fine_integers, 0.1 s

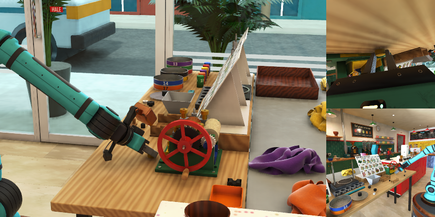R 558 124 800, 56 55 -62, -70 72 1, 26. Base. Camera 775 -1351 1414, -11 95 -30, 99 12 1
55766,12442,80026,-8502,21044,4218,2646,0,0,0

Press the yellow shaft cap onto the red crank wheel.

55650,12367,82736,-8377,21170,4277,22,2,-8,-1
